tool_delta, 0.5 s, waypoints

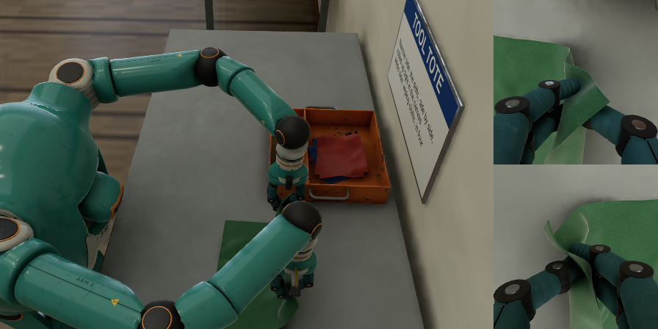R 89 914 528, -3 100 0, -100 -3 0, 0, tips 0 -1 144, 12 2 147, -12 1 146. L 90 907 756, -2 100 -1, 100 2 -2, 0, tips 0 1 144, 12 -4 147, -12 -4 148. Base. Camera 1022, 0 71 70, 100 0 0

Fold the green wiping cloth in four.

R500485512503501500500t500528480i500474485m500478486 L500515512498501500501t500472480i500525484m500526484
